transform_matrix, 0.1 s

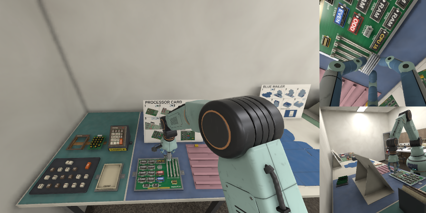R 475 144 66, -1 0 -100, 100 -1 -1, 27, tips 0 -22 146, 18 11 146, -18 11 146. Base. Camera 63 207 690, 83 -3 -56, -4 -100 0
matrix: 0.008 1.000 -0.007 0.475 1.000 -0.008 -0.003 0.144 -0.003 -0.007 -1.000 0.066; gripper: 0.027; thumb: 0.000 -0.022 0.146; index: 0.018 0.011 0.146; middle: -0.018 0.011 0.146
base: 0.000 0.000 0.000

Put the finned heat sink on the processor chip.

matrix: 0.008 1.000 -0.008 0.474 1.000 -0.008 0.005 0.176 0.005 -0.008 -1.000 0.064; gripper: 0.025; thumb: 0.000 -0.021 0.146; index: 0.017 0.010 0.146; middle: -0.017 0.010 0.146
